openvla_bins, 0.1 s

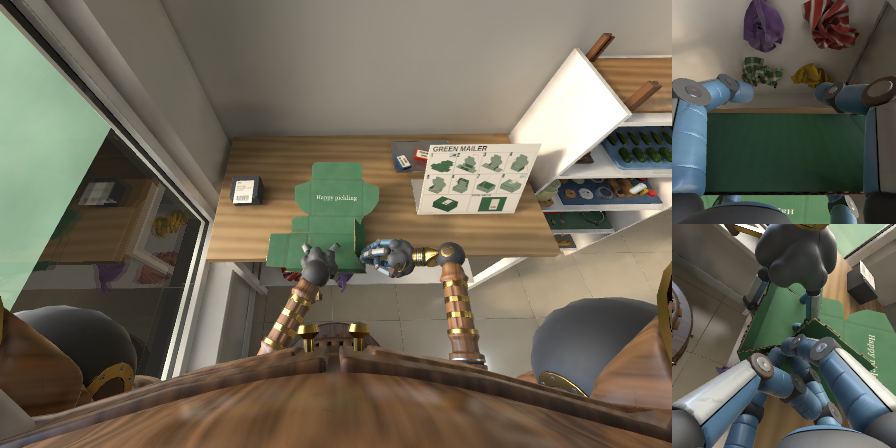R 104 125 925, -82 11 55, 19 -87 46, 0, tips 0 34 121, 7 1 178, 0 23 179, -11 1 180. L -58 144 1040, 0 0 100, -71 70 0, 100, tips 0 59 178, 59 0 179, 0 -60 178, -60 0 179. Base. Head -1 62. Camera 1836, 0 -47 -88

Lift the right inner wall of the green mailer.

139 129 129 129 122 132 0 128 128 128 129 129 128 128 128 128 128 128 128 128 128 128 128 128 128 111 128 128 128 128 128 128 128 128 128 128 128 128 128 128 128 128 128
